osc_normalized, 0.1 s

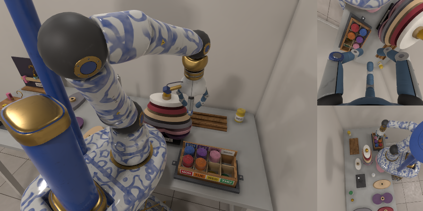R 270 -116 325, 18 7 -98, 88 42 20, 37, tips 0 -27 145, 23 14 145, -22 13 145. Base. Camera -227 -375 740, 62 51 -60, 63 -78 -2

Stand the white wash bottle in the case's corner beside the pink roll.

[0.029, 0.139, 0.010, 0.001, 0.001, -0.052, 0.50, 0.000, 0.000, 0.000, 0.000, 0.000, 0.000, 0.000, 0.000, 0.000, 0.000, 0.000, 0.000]
